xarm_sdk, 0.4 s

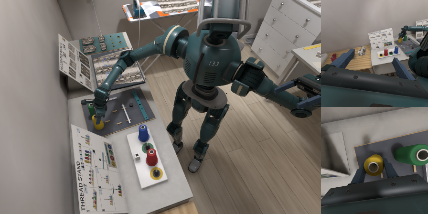R 543 -404 90, 31 -16 -94, -44 -90 0, 48. L 172 386 550, 78 -54 -33, -63 -68 -38, 110. Base. Camera 830 314 1080, -48 -38 -79, -63 77 1
right.set_servo_cartesian([543.0, -404.5, 90.4, 180.0, -20.4, -26.4])
right.set_gripper_position(373)
left.set_servo_cartesian([171.9, 385.6, 549.6, -130.8, -59.9, -87.9])
left.set_gripper_position(850)
base.move(0.0, 0.0, 0.0)

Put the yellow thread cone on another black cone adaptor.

right.set_servo_cartesian([544.6, -396.3, 107.7, 180.0, -20.4, -25.6])
right.set_gripper_position(300)
